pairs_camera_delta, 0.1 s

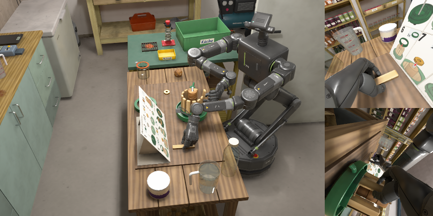R 263 -59 1806, -96 27 13, 8 66 -75, 10, tips 16 28 125, 15 62 125, 6 45 65, -10 42 58, -21 41 53. L 120 211 1657, -32 73 61, -6 -65 76, 17, tips 15 -24 125, 15 -69 125, 7 -43 74, -10 -40 66, -21 -39 60. Base. Camera 1286, -4 -75 -66

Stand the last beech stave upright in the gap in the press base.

R: position x=+0 y=+2 z=+2 grip=-10 thumb thumb_x=+0 thumb_y=+7 thumb_z=-2 index index_x=+1 index_y=-7 index_z=-2 middle middle_x=+0 middle_y=+0 middle_z=+0 ring ring_x=+0 ring_y=+0 ring_z=+0 little little_x=+0 little_y=+0 little_z=+0 | L: position x=+0 y=+6 z=+5 rotation rx=+0.3 ry=-0.3 rz=+0.0 grip=-1 thumb thumb_x=+0 thumb_y=+0 thumb_z=+0 index index_x=-1 index_y=+1 index_z=+0 middle middle_x=+0 middle_y=+0 middle_z=+0 ring ring_x=+0 ring_y=-1 ring_z=-1 little little_x=+0 little_y=-1 little_z=-1 | base forward=+0 left=+0 turn_left=+0.0
